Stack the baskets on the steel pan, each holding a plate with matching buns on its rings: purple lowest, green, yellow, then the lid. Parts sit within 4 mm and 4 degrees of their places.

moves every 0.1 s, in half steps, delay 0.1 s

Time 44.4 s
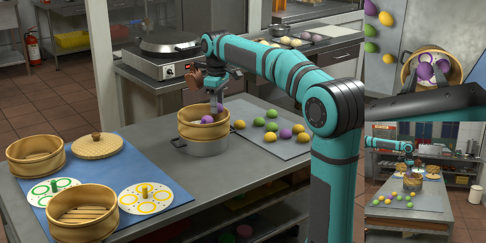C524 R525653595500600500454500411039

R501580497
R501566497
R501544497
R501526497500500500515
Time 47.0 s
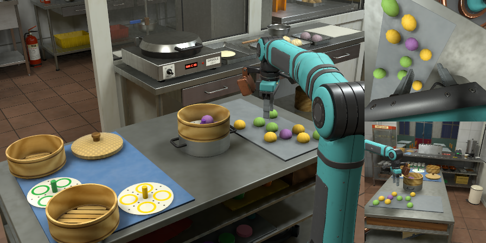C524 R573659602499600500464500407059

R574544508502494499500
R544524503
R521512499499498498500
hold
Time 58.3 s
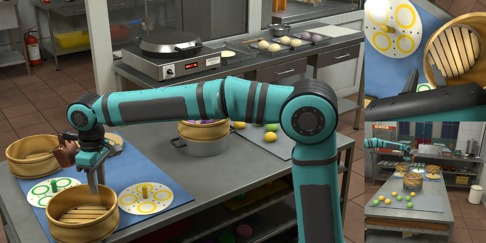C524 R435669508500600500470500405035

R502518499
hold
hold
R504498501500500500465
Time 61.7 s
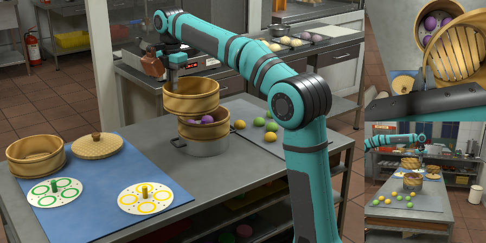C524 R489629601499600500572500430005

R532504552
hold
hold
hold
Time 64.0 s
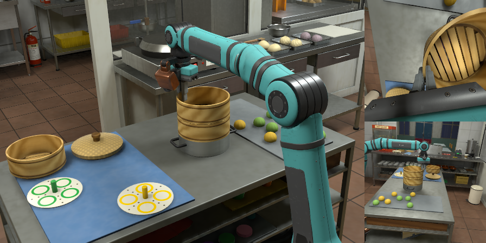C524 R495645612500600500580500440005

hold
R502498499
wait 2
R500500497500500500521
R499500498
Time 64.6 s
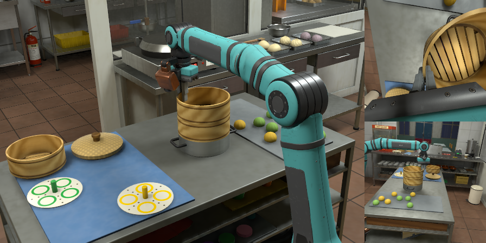C524 R495645612500600500580500440006

hold
hold
R502484499
R502458499
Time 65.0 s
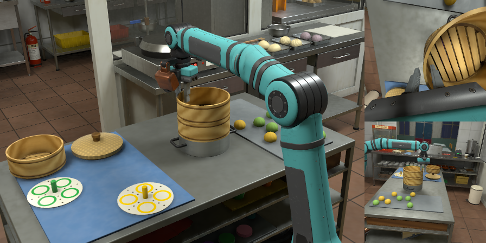C524 R495645612500600500580500440026

R498430494
R489408486
R470412470500500500518
R444434450
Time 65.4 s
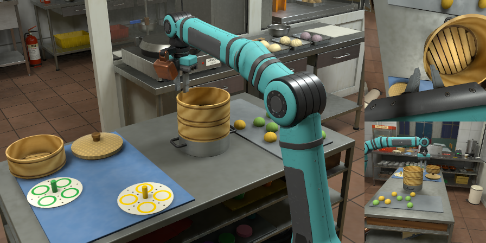C524 R494634611500600500580500440026

R422464431
R407490417
R404508413
R401522412
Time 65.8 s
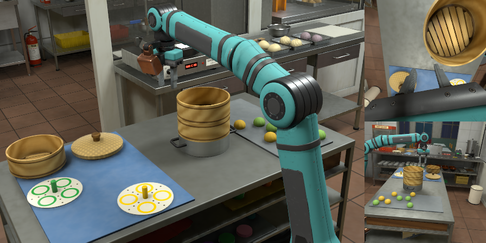C524 R481628600500600500580500440044

R402532411
R403536413
R405538414
R405540414
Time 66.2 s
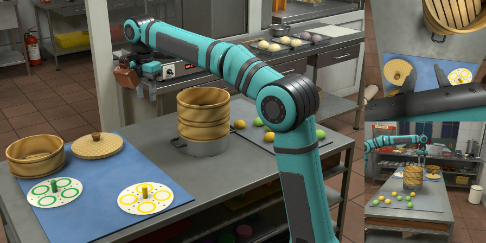C524 R462634583501600500580500439044

R405540414
R405542414
R406542416
R407544417
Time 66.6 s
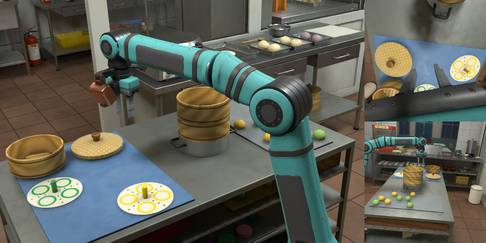C524 R444642568501600500580500439044

R407544417
R407544417
R407546417
R407548417
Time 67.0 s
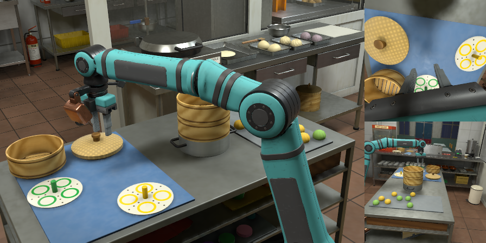C524 R428650554501600500580500439044

R410548418
R410548418
R410546418
R410544418
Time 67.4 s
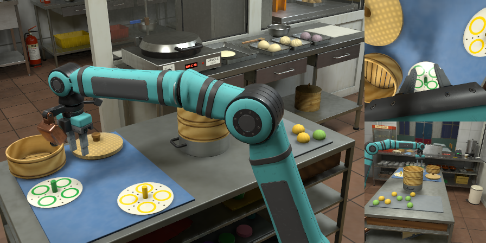C524 R413658542501600500580500439044

R416538426
R429530436
R451520455
R475508474
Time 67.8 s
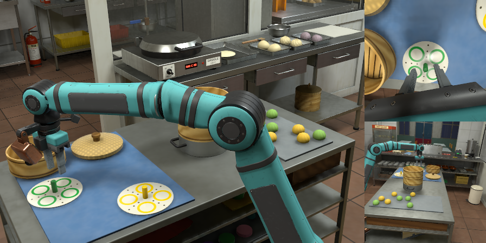C524 R398666528501600500580500440044

hold
hold
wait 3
R504496502
hold
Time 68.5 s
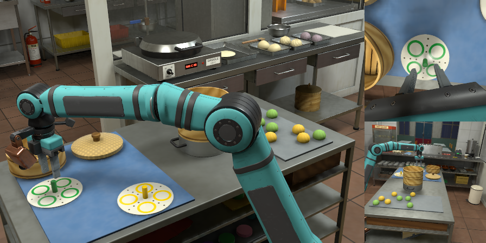C524 R397666527500600500580500440044

hold
R504496499
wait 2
R503516500
R503536500
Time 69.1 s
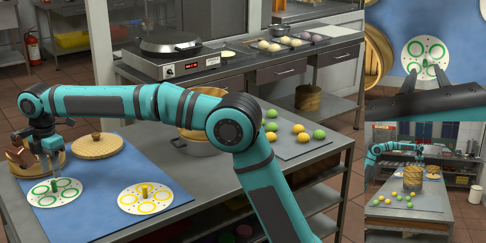C524 R397666527500600500580500440044

R503556500
R504562499
R504552499
R504538499
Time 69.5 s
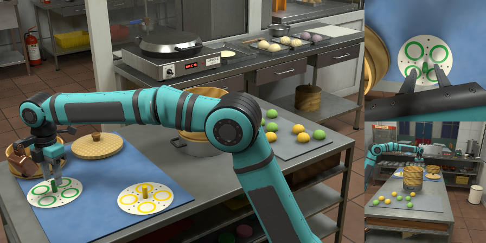C524 R397674527500600500580500440044

R502518499
hold
hold
R503496500501500502460
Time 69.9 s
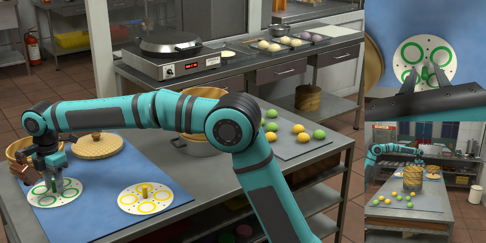C524 R397680527500600500580500440044

R503496500501500502460
R503496500500500500469
hold
hold
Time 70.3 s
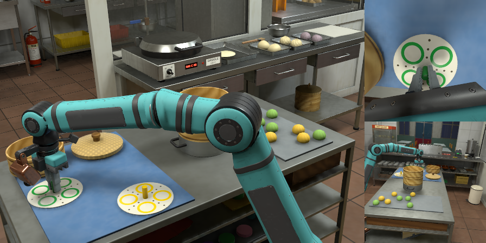C524 R397680527500600500580500440015

hold
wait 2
R506470501
R511444504500502500500
R533416517
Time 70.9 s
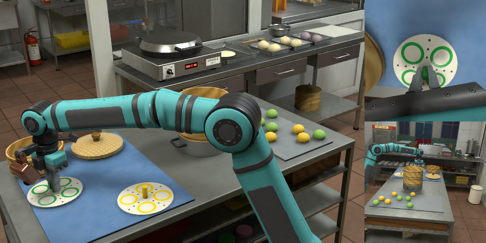C524 R397678527500600500580500440015

R557408532
R579408547500502500500
R592412553
R598420558500502500500
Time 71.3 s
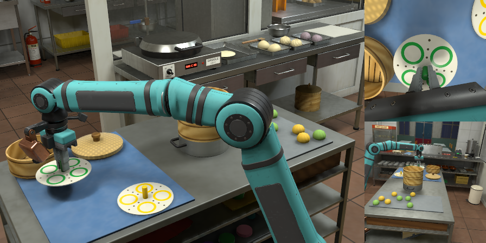C524 R407663533500600500579500439015

R601424561500502500500
R602428562
R605430562
R605432562502502499500
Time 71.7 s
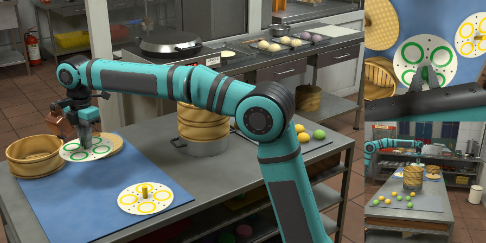C524 R424650544500600500578500438015

R607434563502504499500
R608436565
R608438564
R610440565500502500500
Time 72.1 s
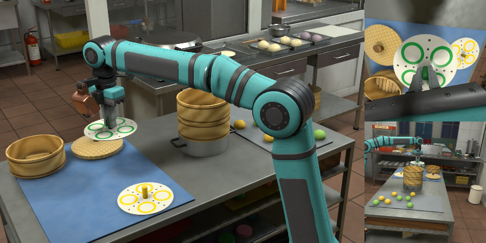C524 R444638556500600500577500437015

R610442565
R610444567
R610446567502502499500
R612450568502504499500
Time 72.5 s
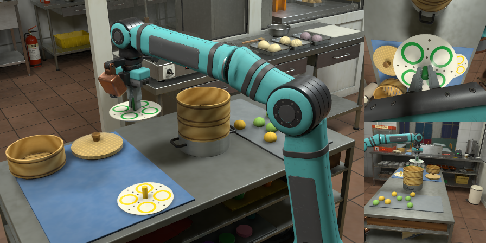C524 R461630566500600500577500436015

R613454567
R615462568
R615470570500502500500
R618482570
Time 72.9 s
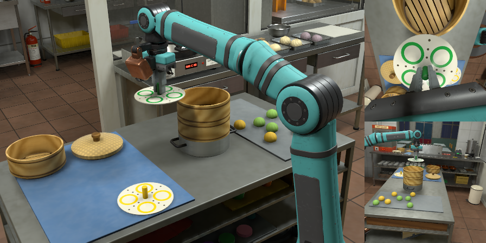C524 R483622580500600500576500435015

R618490572502502499500
R618498572502502499500
R614504570
R599506562502502499500
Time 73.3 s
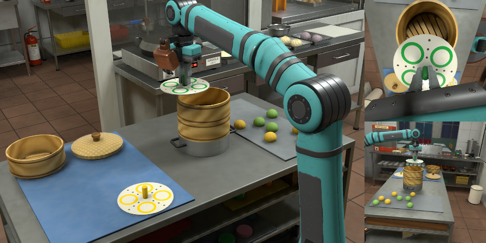C524 R503621592499600500575500434015

R579508547501502499500
R548504530
R522502513
hold
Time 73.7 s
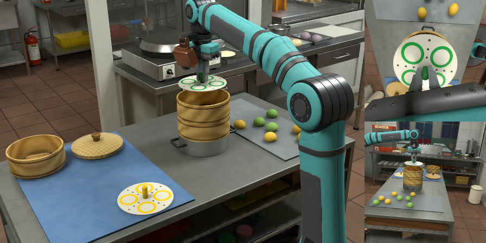C524 R513622599500600500574500433015

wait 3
R500498497
R499498496
hold
hold
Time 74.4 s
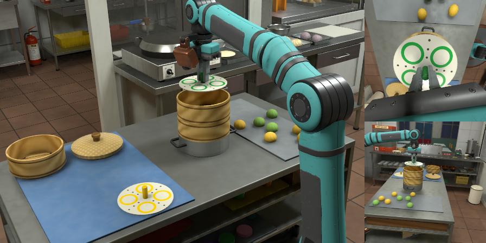C524 R513622599500600500574500433015

hold
R501520499
R501544499
R501566499
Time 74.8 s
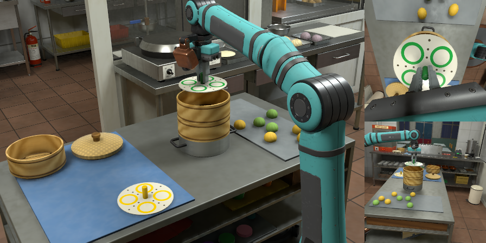C524 R513626599500600500574500433015

R500574497
R500580497
R502584496
R502576496
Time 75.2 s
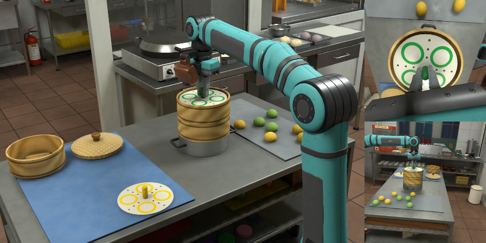C524 R513638599500600500574500433015

R500564497
R500544497
R500528500500500500519
R501512499
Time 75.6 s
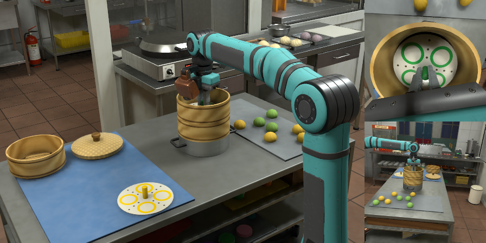C524 R513650599500600500574500433019

hold
hold
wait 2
R500470497
R500440497
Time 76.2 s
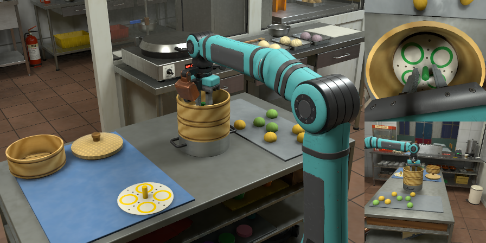C524 R513650599500600500574500433034

R503402497500504500500
R510388499500508500525
R534398499500516500500
R562424499500522500500
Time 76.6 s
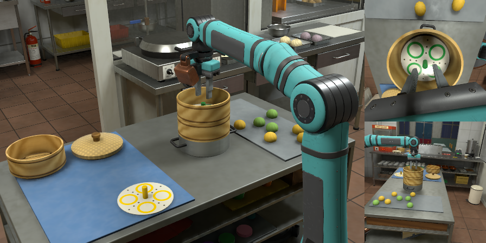C524 R515632599500600500572500430059

R599460498500530500500
R622490500500534500500
R633514499500538500500
R635526499500538500500
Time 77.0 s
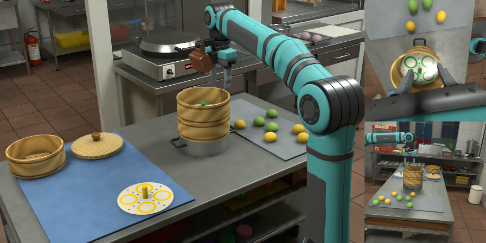C524 R533629599499600500557500418059

R634536500501538498500
R633542501501538498500
R633548501501540498500
R630552500501540498500
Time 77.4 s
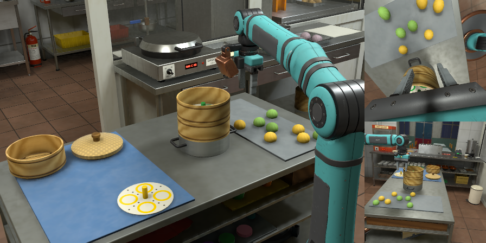C524 R556636600499600500536500407059

R629556499501538498500
R626560500501538498500
R624564499500538498500
R622566500500538498500
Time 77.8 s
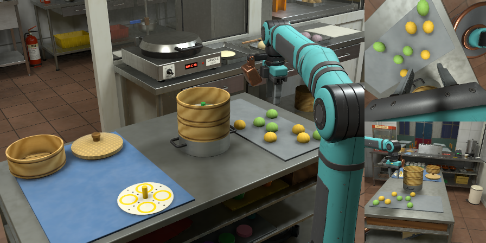C524 R576645600499600500517500401059

R623568499500538498500
R624568500500538498500
R622566499500538498500
R618566500500538500500
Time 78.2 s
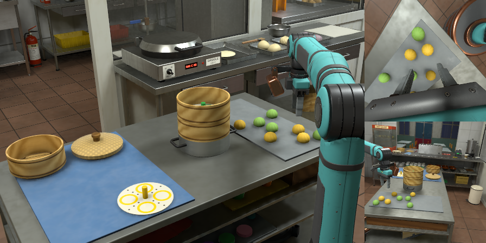C524 R597657600500600500494500400059

R604558500500534500500
R587548499500528498500
R555528499
R526512498501508498500
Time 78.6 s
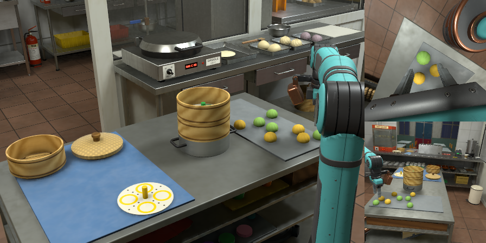C524 R615666600499600500474499403059

hold
R499498498
hold
R499500498500500500497
R499516498500500500496
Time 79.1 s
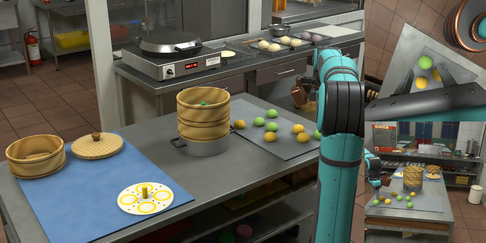C524 R616668601500600500472500404059

R499536498
R499556498500500500497
R499564496
R499554496500500500497
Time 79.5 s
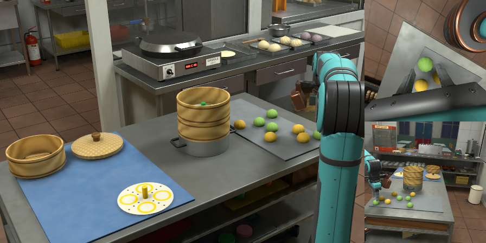C524 R616674601500600500472500404052

R499538496
R499518498500500500497
hold
R501502498500500500497
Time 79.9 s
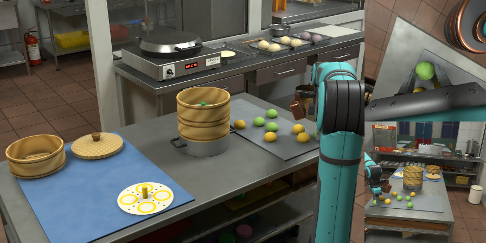C524 R616681600500600500472500404046

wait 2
R499500498
R499500498500500500497
R499500498500500500509
R499500498500500500497
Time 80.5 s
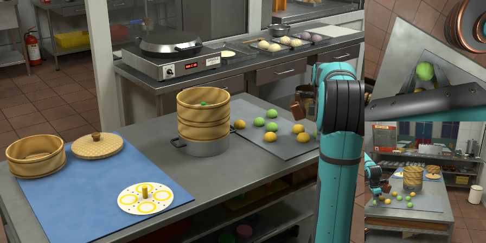C524 R616681601500600500472500404043

hold
hold
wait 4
R499474498
R497446497
